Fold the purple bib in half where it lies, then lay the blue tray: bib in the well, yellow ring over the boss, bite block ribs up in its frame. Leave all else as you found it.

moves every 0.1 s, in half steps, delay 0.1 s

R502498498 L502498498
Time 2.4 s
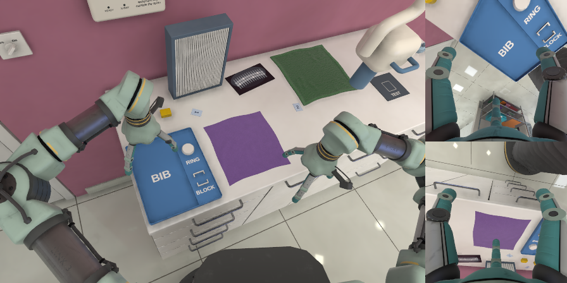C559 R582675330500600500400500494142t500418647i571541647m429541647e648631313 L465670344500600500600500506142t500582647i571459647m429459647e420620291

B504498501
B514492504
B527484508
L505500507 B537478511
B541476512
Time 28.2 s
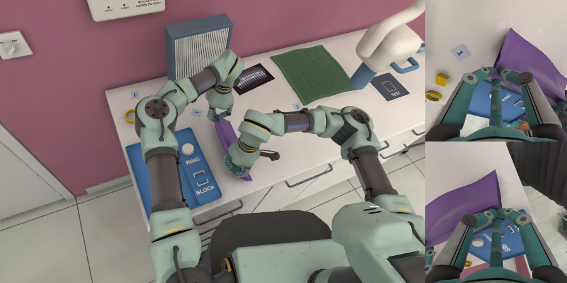C559 R535693343496600498437496422002t500493647i508506648m492506648e606643353 L518693393495600498599504485001t500510648i507495648m493496648e476628339

R491454493497500508500 L493454495499500506500
R485422492496500513500 L485422492497500510500
R476402487494500517500 L476402487494500515500
R454400476493500521500 L452400474491500521500e509430491
R428412463489500526500 L426412464489500526500
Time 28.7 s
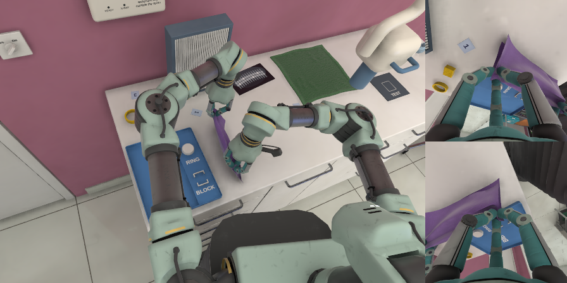C559 R533686342491600496438492422002t500493647i508506648m492506648e606638353 L516686392491600497598508485001t500510648i507495648m493496648e477621339

R405444453489498526500 L398442451490498528500
R388474447489498526500 L381472444490498528500
R379494442489498526500 L370494439489498526500
R377502442489500526500 L370502439487498526500
R379504442489498526500 L370504439487498526500
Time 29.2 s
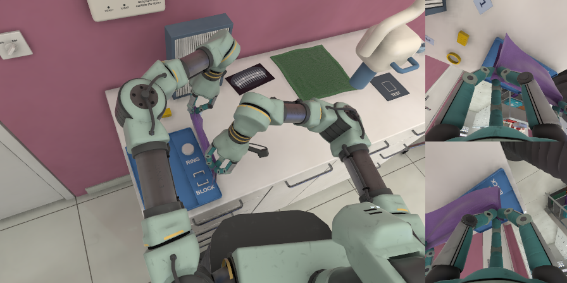C559 R514672334473596489442475423002t500493648i508506648m492506648e594640352 L496672383472596490595526484001t500510648i507496648m493496648e469610334

R381504442489498526500 L374502439487498526500
R383504441490498528500 L374502439489498526500e437492464
R381504442490500528500 L374504437489498526500
R381506442490500528500 L374508439490498528500
R383512443490500528500 L377512440490498528500
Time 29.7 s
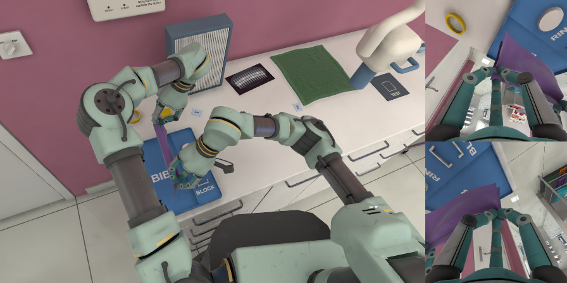C559 R488674322456588482448459425001t500493648i508506647m492506648e576650346 L469674371456588482590541483001t500510648i508496648m493496648e454606326

R396524450490498528500 L390522449490500528500
R413534457489500526500e458560461 L409532456489500526500
R437536468491500521500 L435536469491500521500
R461534479494500517500 L459534479492500515500
R489538491499500506500 L489538491497500505500
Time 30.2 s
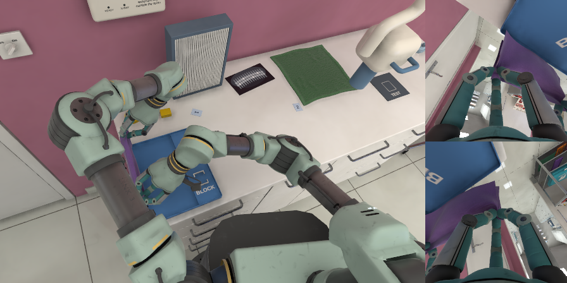C559 R466679312442578475457445428002t500493648i508506647m492506648e564661338 L446679361441577476581555480001t500510648i508496648m493496648e446606320

R514544502504500497500 L514546502501500496500
R536550511507500489500 L536550511507500489500
R547550516508500485500 L547548516508500485500
R553546519508500483500 L551544519508500483500
R553542519507500481500 L553540519507500481500
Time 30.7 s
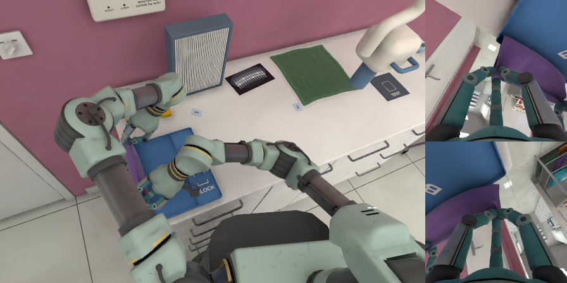C559 R468688313443579476457447427002t500493648i508506647m492506648e567666337 L448688362443579476582554480001t500510648i508496648m493496648e446613322

R555540521507500481500 L555540519509500481500
R555538521507500479500 L557538520509500481500
R558536522509500479500 L557536520511500478500
R558534522511500476500 L558534522511500476500
R557532520512500472500 L555532521512500472500e492546501
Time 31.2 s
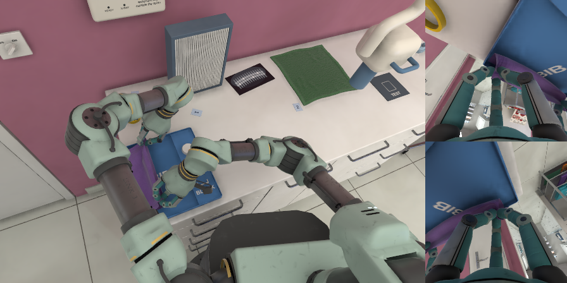C559 R479697318454587481450457425002t500493648i508506647m492506648e573664341 L459697366454587481589543483001t500510648i508496648m493496648e447620325

R553530519514500470500 L551530519512500470500e488550498
R545526516514500468500 L545526516514500468500
R538522513512500470500 L536522513512500470500
R527518508509500475500 L527516508511500476500
R521512505508500483500 L521512505508500483500
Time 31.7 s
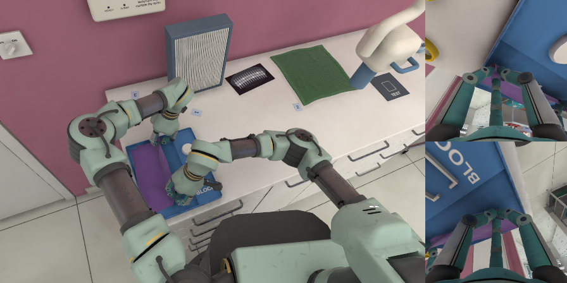C559 R490704322473596489443475422002t500493648i508506647m492506648e573657343 L469704371473596488596525486001t500510648i508496648m493496648e444629324

R514506502505500489500 L514504502507500489500
hold
L504500499
R502500500
hold
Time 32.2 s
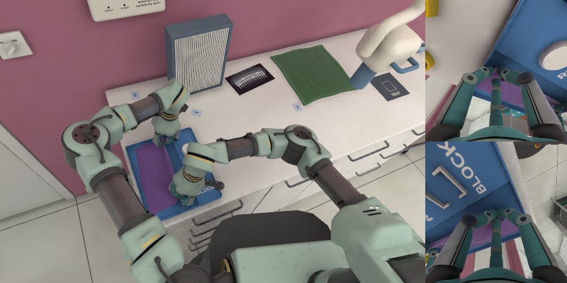C559 R492705323481598492441482421002t500493648i508506647m492506648e572654343 L472705372481598492598518487001t500510648i507495648m493496648e441632322

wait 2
Rt500513492i484490489m516489488 Lt500487492i483510488m518510487
Rt500501497i496497495m505496494 Lt500498496i495503494m505503494
Rt500487499i509504499m491504498 Lt500511499i509495498m490494498
Rt500482500i513507500m487507499 Lt500515500i514492499m485491499
Rt500482501i515508501m485508501 Lt500516501i516491501m484490500
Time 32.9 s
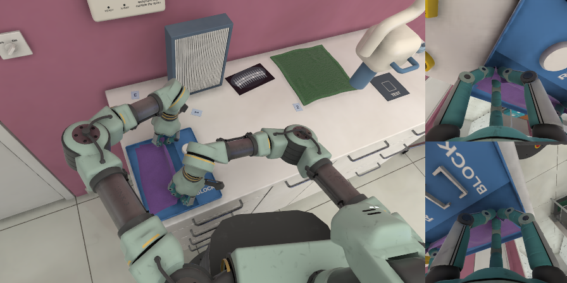C559 R492706323481598492441482421009t500487646i511506645m490506645e572654343 L472706372481598492598518487008t500514646i510494645m491495646e441632322

Rt500491500i509505501m491505501 Lt500508501m490494501
Lt500502500i512493503m496498500
Li512494503
Li512494503
Li513493504
R504496499503500495500 L504496501501500496500i514493504
R512490502508500485500 L511490505506500485500i515493505
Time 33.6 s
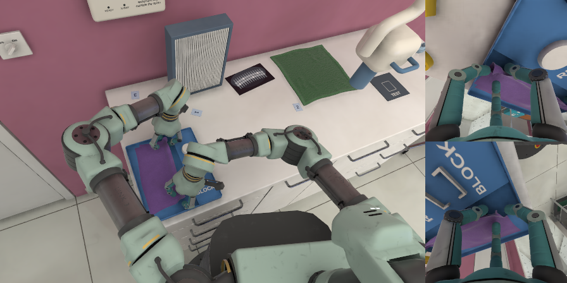C559 R492706323481598492441482421035t500475646i522513647m478513647e571654343 L472706371481598492598518487031t500526647i517490644m478488646e441632322

R519486505511500476500 L517488508509500477500i515493505
R525486509511500474500 L522488511511500474500i515494505
R528488510509500477500 L526490511511500476500i512496503
R530488510509500481500 L528486512511500480500i510497502
R527482508506500485500 L526482513508500485500i508499501
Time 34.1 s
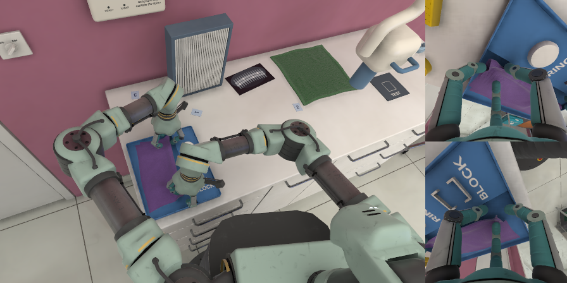C559 R496704324494600498439495421035t500475646i522513647m478513647e567647343 L475704373494600497599505487037t500526647i525484648m478488646e438634319

R521476505503500494500 L521476507i505500501
R515460504 L515460504500502498500i501501500
R510438503 L512438500i492503498
R508436501 L510434499500500502500i490504498
R506452497 L506452497
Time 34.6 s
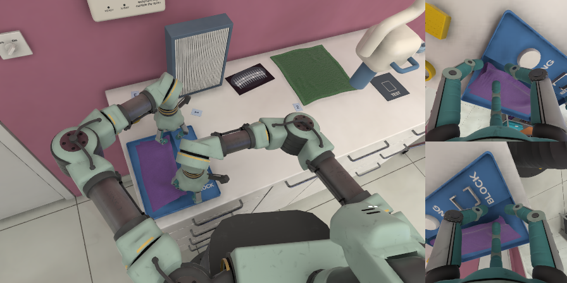C559 R500699327500600500439500421035t500475646i522513647m478513647e568641344 L479699375500600500599500487041t500526647i530484649m478488646e438632319

L504476497
hold
hold
hold
hold
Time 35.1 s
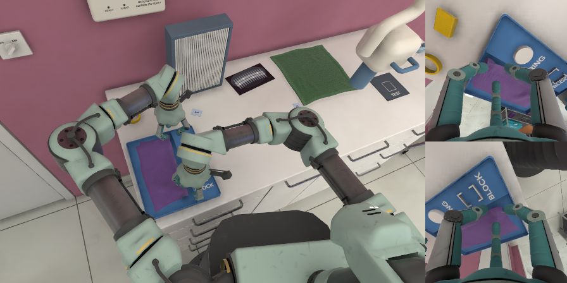C559 R500693326500600500439500421035t500475646i522513647m478513647e568637344 L480693375500600500599500487035t500526647i522487647m478488646e438629319

hold
R504498497
L504496497
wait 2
R525486505 L478488515500498500500t500508500i507496500m493496500
R548474512 L450480531500494500500t500517500i514491500m485491500
R582462523 L413480556500488500500t500521500i518489500m481489500
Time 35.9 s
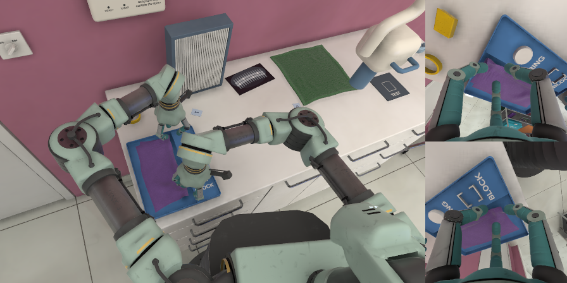C559 R501693326500600500439500420035t500475646i522513647m478513647e568637345 L480693375500600500599500488037t500527647i523487647m477487646e438628319

R607458532 L390486570500486500500
R631464541e626488537 L376502580500484500500
R648472546 L372514582500484500500
R656480549 L383526575500484502500
R660484549 L400530564502486502500
